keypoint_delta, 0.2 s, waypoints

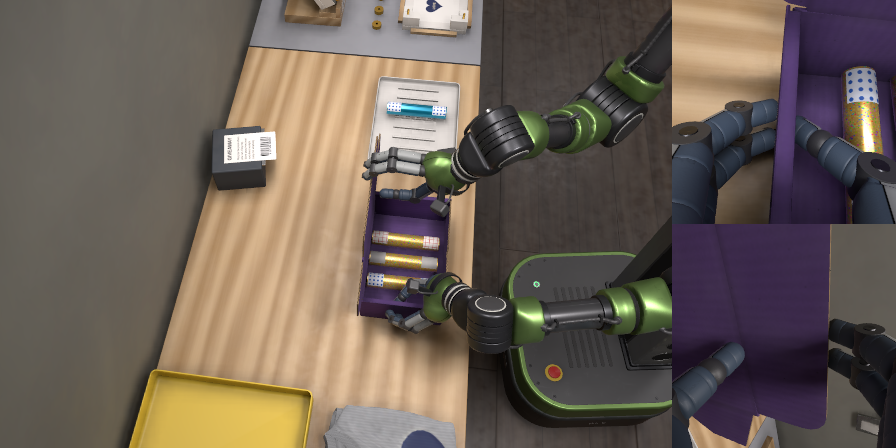R 50 907 591, -91 39 13, -39 -92 5, 57, tips 0 -37 145, 12 37 146, -12 37 146. L 85 1139 446, -66 74 10, 14 0 99, 4, tips 0 10 144, 12 -11 145, -12 -11 145. Base. Camera 1186, -3 87 49, 100 3 0

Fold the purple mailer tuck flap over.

R499528500483477503499481500t500500500i500500500m500499500 L500500500499499496501499504t500482491i500515493m500515493 B500500500
